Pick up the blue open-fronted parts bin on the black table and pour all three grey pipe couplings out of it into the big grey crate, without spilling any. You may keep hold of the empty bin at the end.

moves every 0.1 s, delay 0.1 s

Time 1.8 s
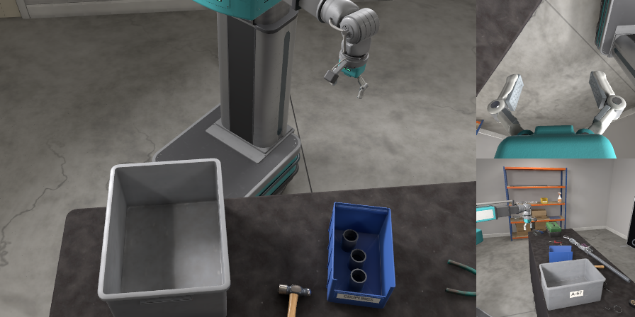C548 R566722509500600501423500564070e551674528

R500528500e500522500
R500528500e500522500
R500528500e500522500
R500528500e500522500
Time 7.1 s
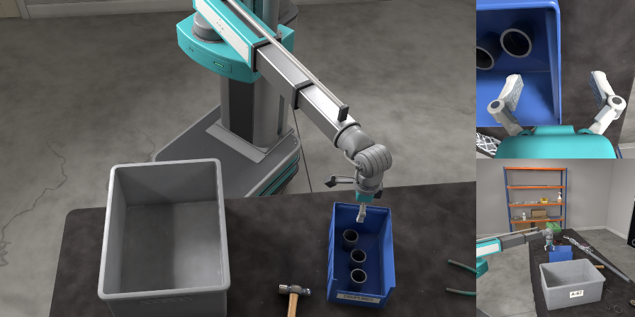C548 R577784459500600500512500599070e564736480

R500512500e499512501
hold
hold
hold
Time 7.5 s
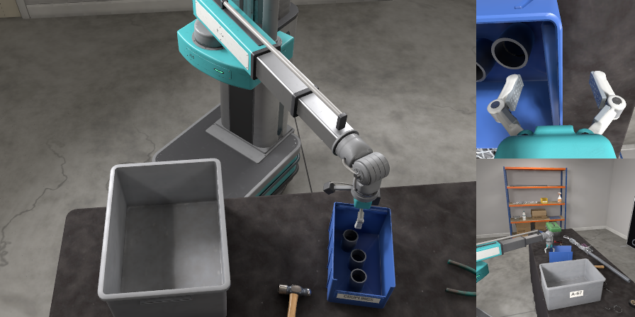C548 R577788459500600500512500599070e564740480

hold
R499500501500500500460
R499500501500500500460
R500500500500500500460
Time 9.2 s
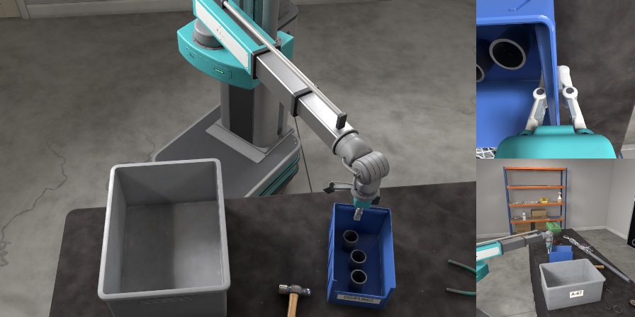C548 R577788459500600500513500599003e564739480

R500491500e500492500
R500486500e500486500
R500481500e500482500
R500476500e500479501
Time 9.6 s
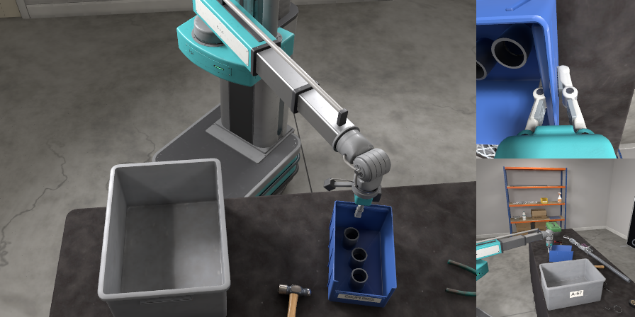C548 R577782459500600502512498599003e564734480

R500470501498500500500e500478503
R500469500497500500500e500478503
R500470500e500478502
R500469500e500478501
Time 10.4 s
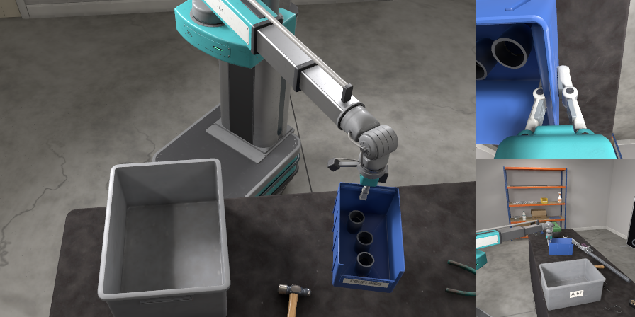C548 R577762459500600500512500599003e564714480

R500469500e500478500
R500469500e500478500
R500470501e500478500
R500470500e500478500
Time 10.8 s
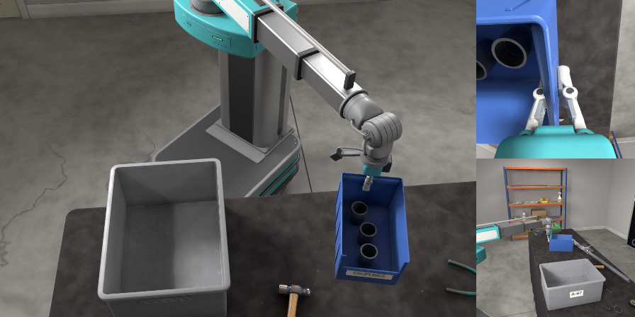C548 R577753459500600500512500599003e564704480

R500469500e500478500
R500470500e500478500
R500470501e500478500
R500470501e500478500
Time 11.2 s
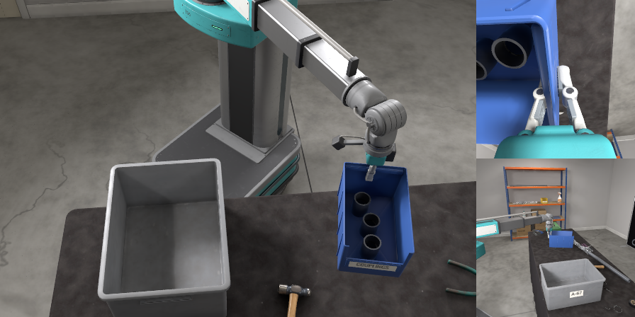C548 R577742459500600500512500599003e564694480

R500471500e500478500
R500473500e500478500
R499478500e500480500
R499485501e500487500
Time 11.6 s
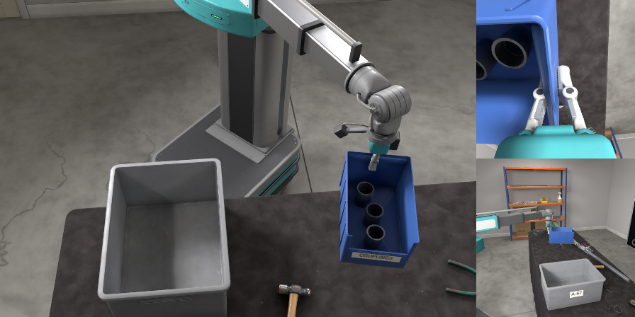C548 R577732459500600500512500599003e564684480

R500494500e500495500
Re501501500
R500500500
hold
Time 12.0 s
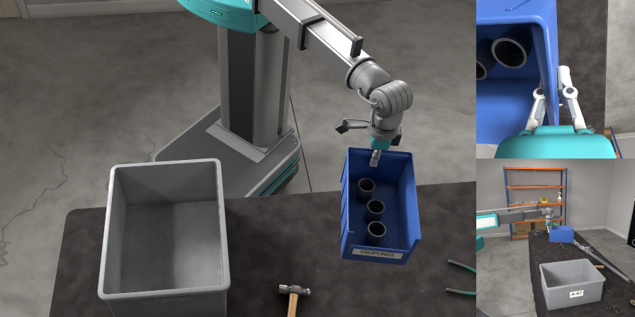C548 R577732459500600500512500599003e564683480

hold
R496499499498499500500
R490499498498497500500
R480499497498494500500
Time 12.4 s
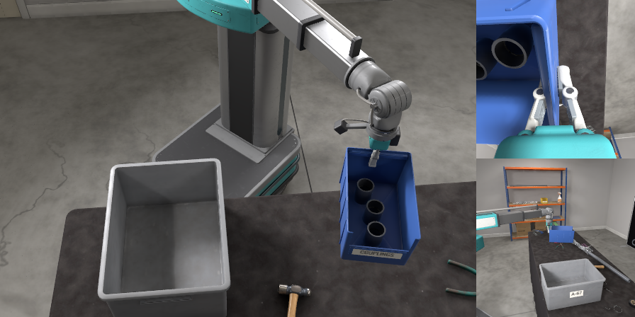C548 R574732459500600500509500600003e562683480

R471499497499491500500
R459499495499488501500
R452499493498485501500
R448499492498484501500
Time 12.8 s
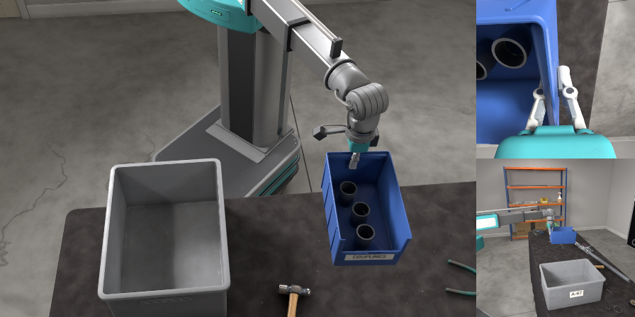C548 R556732456500600500488500599003e547683479

R447499491498484501500
R447499491498483500500
R447499492498483500500
R446499493499484501500
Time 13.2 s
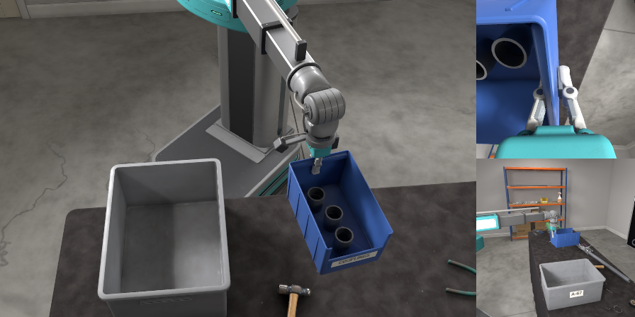C548 R533732452500600500463500593003e527683476

R446499493499484501500
R448499491498483500500
R447499492498483500500
R447499493499483500500
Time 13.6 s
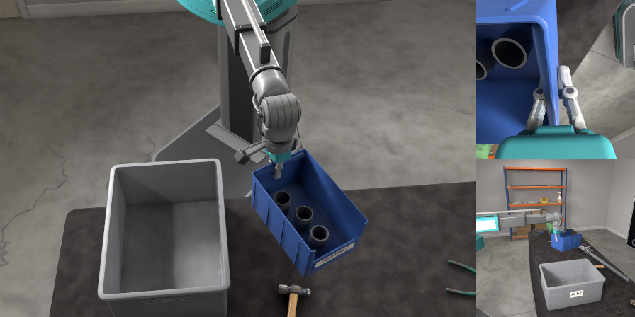C548 R509732448499600500440500580003e506683473

R447500493499483500500
R447500491498484500500
R447500491498484500500
R446499492499483500500
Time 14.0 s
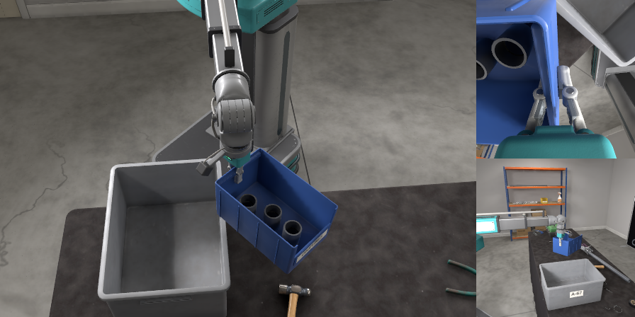C548 R486732444499600499422500562003e486683470

R447499492499483500500
R446499492499483500500
R448500492499483499500
R447500492499483499500
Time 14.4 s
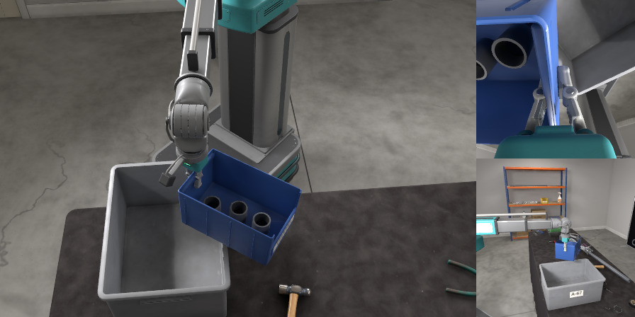C548 R465731441499600499409499542003e466683466

R446500492499484500500
R446500491499484500500
R448500493500483499500
R448499493500483499500
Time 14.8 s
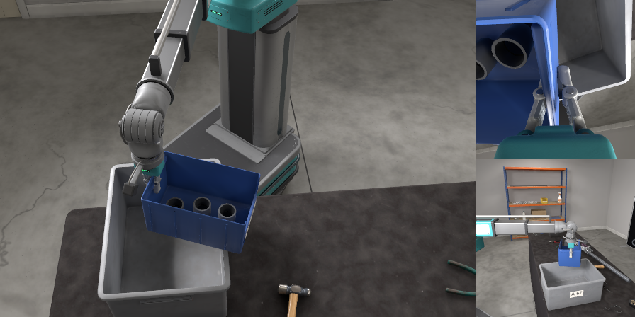C548 R442732437499600499402499517003e445683462

R450499492499484499500
R456499492499486500500
R464499495500489502500
R474499497500492506500
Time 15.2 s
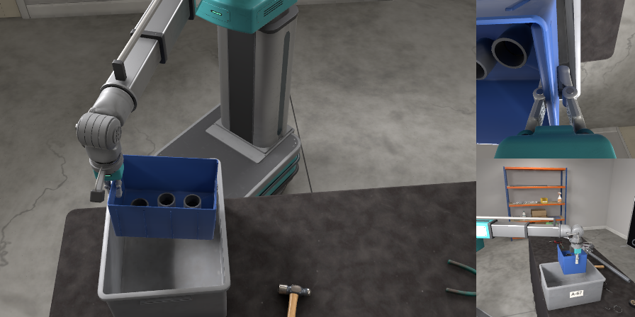C548 R422732433497600499400497496003e429683459

R484498498499495510500
R494496499499497514500
R501494501499499516500
R506492502499500516500
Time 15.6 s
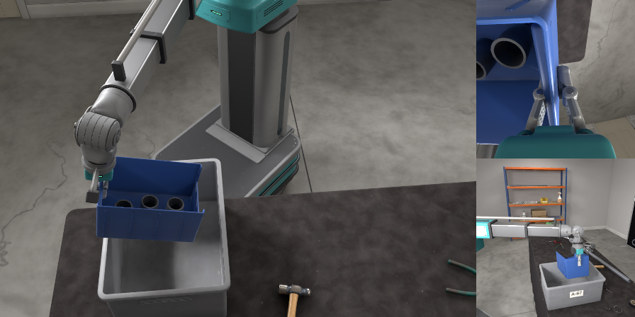C548 R418730433472596496405472491003e434683459

R507491501498501516500
R506488500498501517500
R507486500498500518500
R510485502499500517500
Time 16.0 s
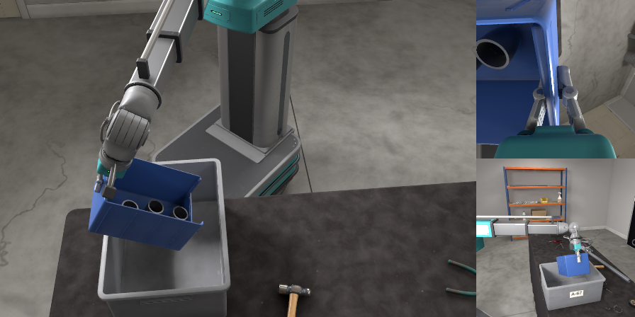C548 R421725433449586493414449492003e448683461

R510483502499500517500
R511481500498500517500
R512479500498500518500
R513477503499501518500
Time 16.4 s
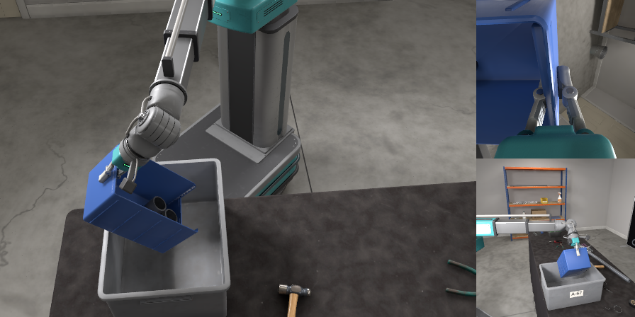C548 R425716433428569491432427494003e461683462

R515476504499501518500
R517475502498500518500
R520475501498500517500
R521473502499500518500
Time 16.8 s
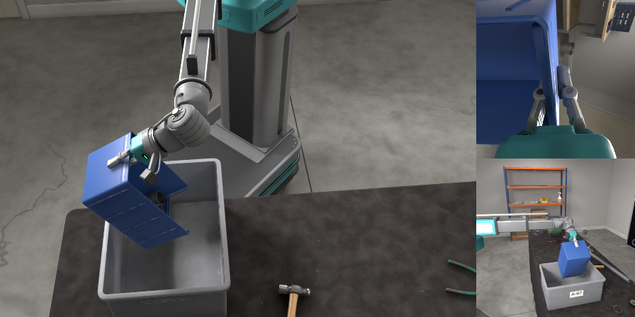C548 R432705434412546491454411497003e474683464

R522472502499500518500
R522473502498500517500
R520477502498500514500
R514484503499501510500
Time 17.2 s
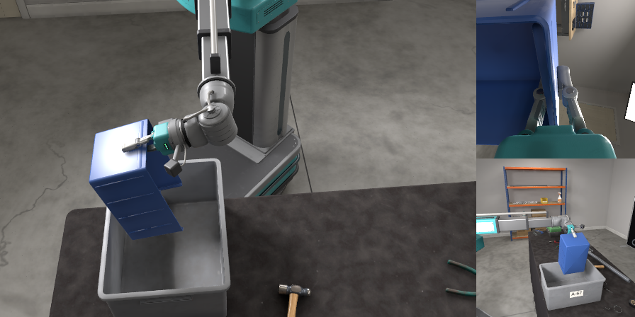C548 R443693435403522490478402499003e486683465

R508489503500501507500
R504494501500500504500
hold
hold
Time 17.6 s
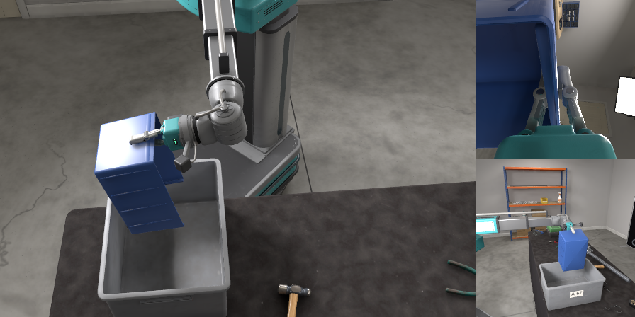C548 R444692436402518490482402500003e488683465

R500499500501500501500
hold
hold
R500500501
R500502501
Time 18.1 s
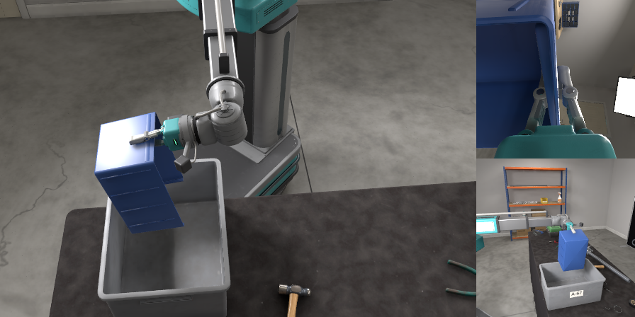C548 R444692435402518490482402499003e488683465

R500507501e500509500
R500513500e500514500
R500520500e500519500
R500525500e500522500
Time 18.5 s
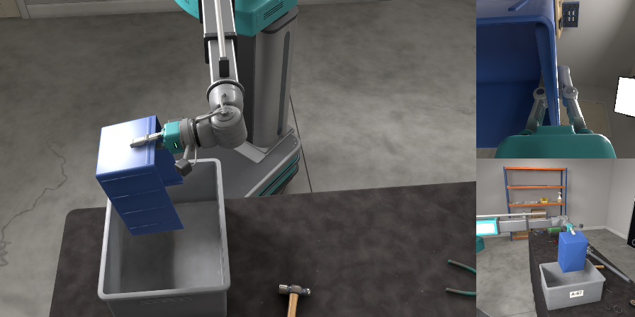C548 R444696435402518490482402499003e488689465

R501527501e500522500
R501525501e500522500
R500525501e500522500
R500524500e500522500
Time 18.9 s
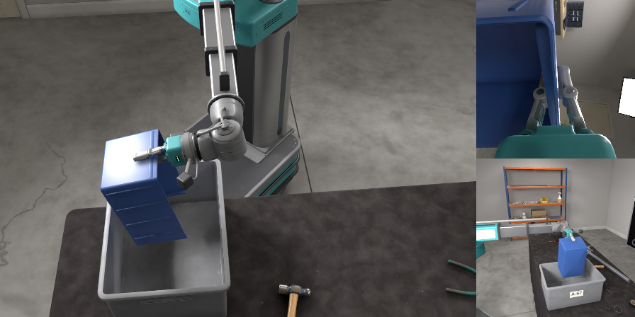C548 R444708436402519490481402499003e488699465

R500524500e500522500
R501523501e500522500
R500524501e500522500
R500525500e500522500
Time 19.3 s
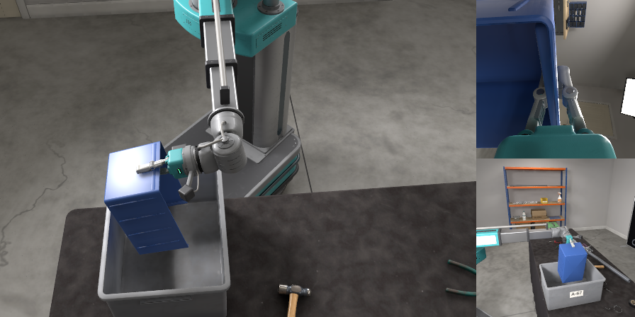C548 R444717436402519490481402499003e488709465

R500524500e500522500
R500523500e500522500
R500523501e500522500
R500522501e500522500
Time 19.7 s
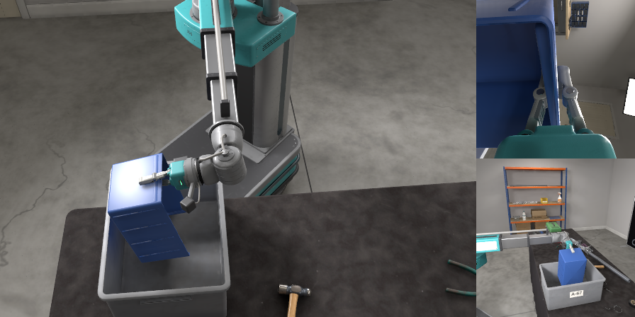C548 R444727435402519490481402499003e488719465

R501519501e501522500
R501513500e501517500
R500506500e500508500
hold
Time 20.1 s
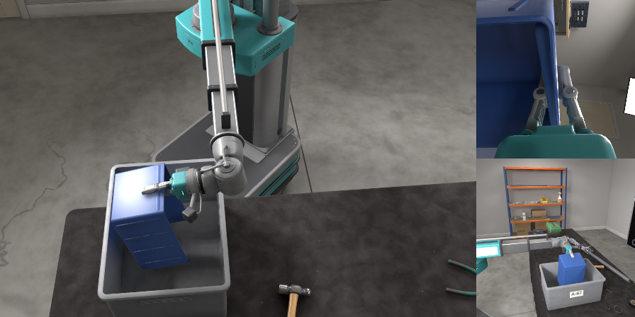C548 R444735435402517490483402499003e489726465

R500498501
hold
hold
R502496499500499502500
R504493499500499504500
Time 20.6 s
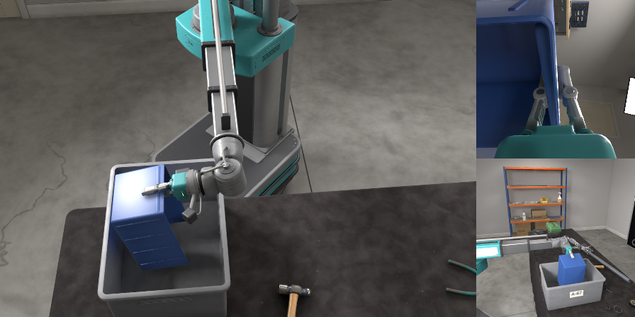C548 R444734435402517490483401499003e489726465

R508486501500500508500
R511481503499501511500
R515476502499500514500
R517474502499500515500
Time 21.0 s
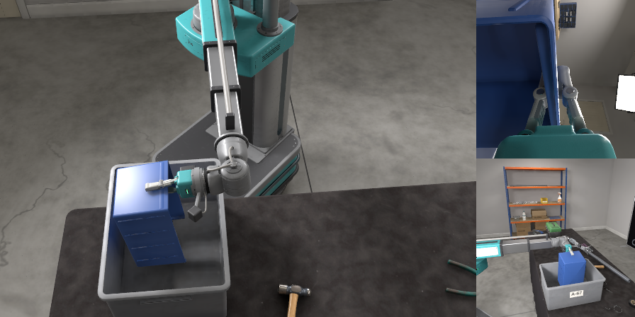C548 R448728436401505490495400500003e493726466

R520472502498500516500
R521472503498500516500
R523473503498500516500
R525473502499500516500
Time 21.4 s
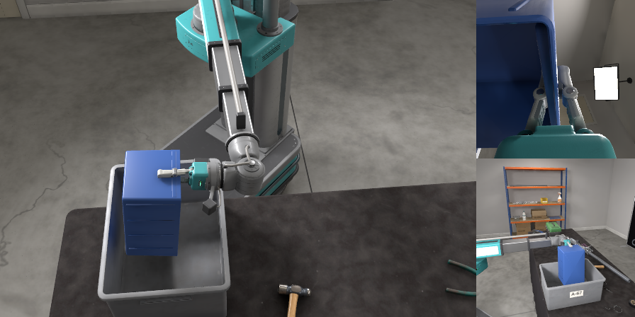C548 R458716437403479490521402502003e500726466

R526472502499500517500
R527472503498500517500
R529474504498500516500
R530475503499500516500
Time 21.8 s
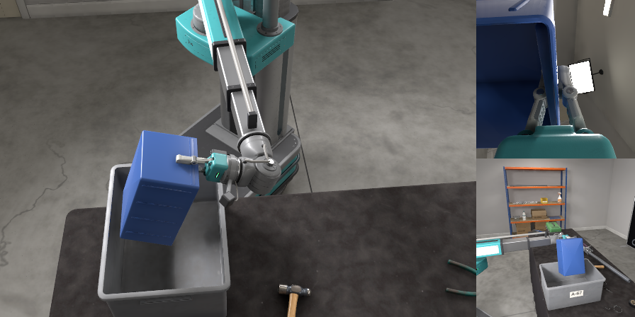C548 R468706438409460491540408504003e508726467

R527477503499500515500
R525481502499500513500
R517487502499500509500
R510491502499500506500
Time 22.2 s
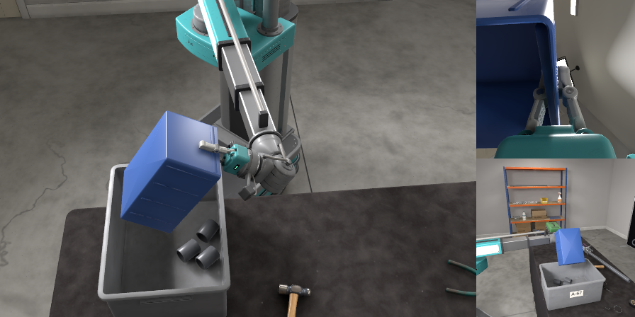C548 R480698439419442492557418506003e513726467

R504495501
R502497500500500502500
R500497500500500502500
hold
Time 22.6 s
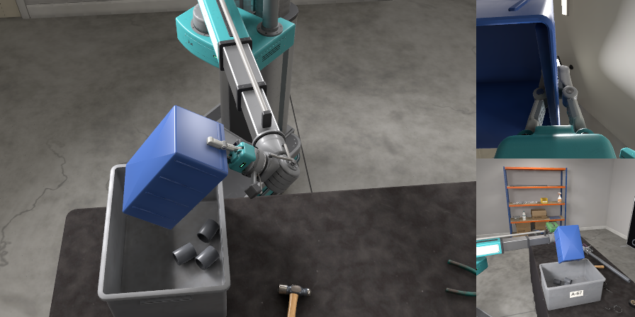C548 R482697439420440492559420506003e514726467

hold
R500496500
R500492500e500493500
R500486501e500487500
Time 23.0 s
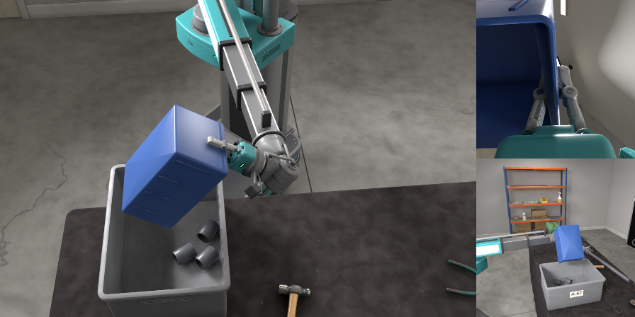C548 R482696439420440492560420506003e514725467

R500480501e499482500
R500475501e498479500
R499471500e498478500
R499470500e497478500
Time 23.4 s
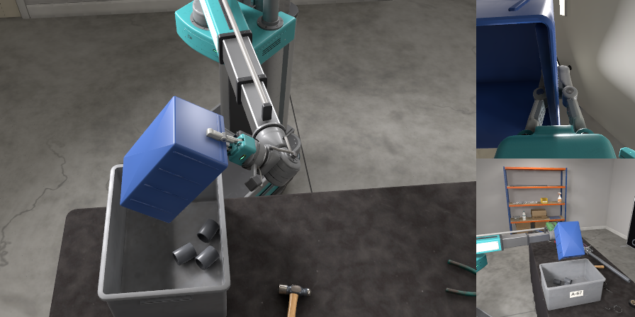C548 R482687439421439492560420506003e513716467

R500471500e498478500
R500473500e499478500
R500472500e499478500
R500472501e499478500
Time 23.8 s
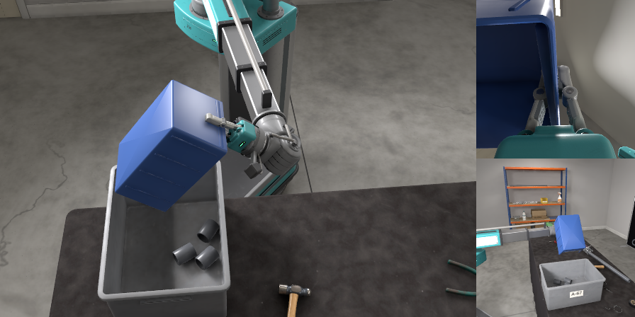C548 R482678439421439492561421506003e513706467

R500473501e499478500
R500473501e499478500
R500473500500500500500e499478500
R500471500e499478500
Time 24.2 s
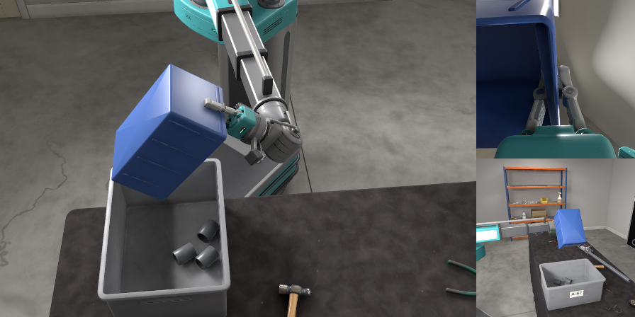C548 R482668439421439492561421506003e513696467

R500472500e499478500
R500472501e499478500
R500472501e499478500
R500473500e499478500
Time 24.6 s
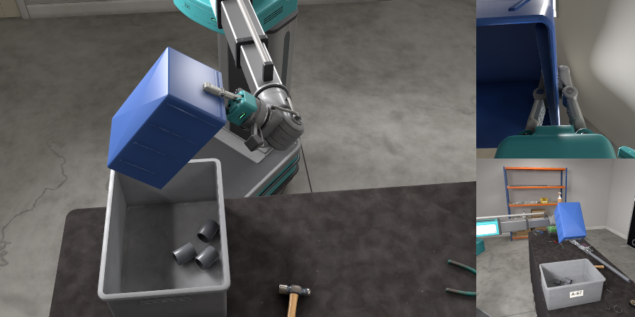C548 R482657439422438492561421506003e513686467

R500473500e499478500
R500473500e499478500
R500473501e499478500
R500476501e500478500
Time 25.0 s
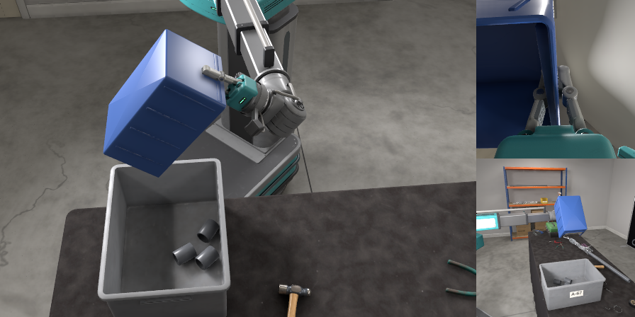C548 R482647439421439492561421506003e513676467

R500481501e501480500
R500487500e500487500
Re500495500
hold
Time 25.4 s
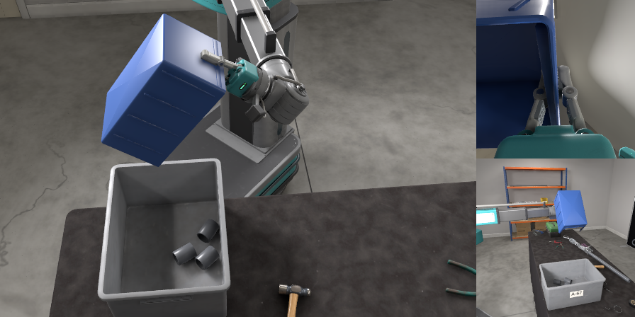C548 R482641439420440492560420506003e514670467

hold
hold
R497501501500500499500
R495504501500500497500
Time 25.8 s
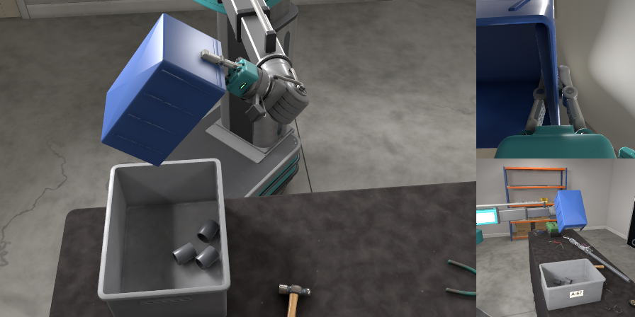C548 R481642439420441492559419506003e514671467

R493508499501500494500
R490514499501500490500
R487521499501500486500
R487524499502500484500
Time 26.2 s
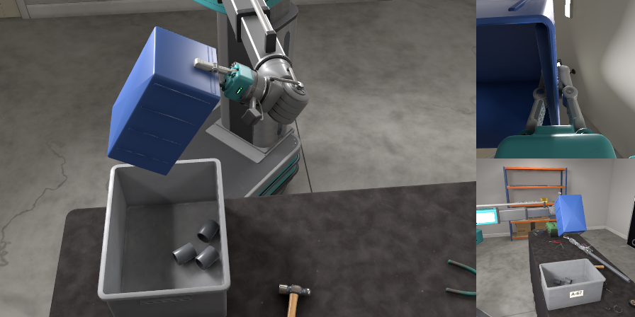C548 R477649439411455491545411505003e514671467

R488527499502500483500
R490527500501500483500
R492528500501500483500
R494528500502500483500
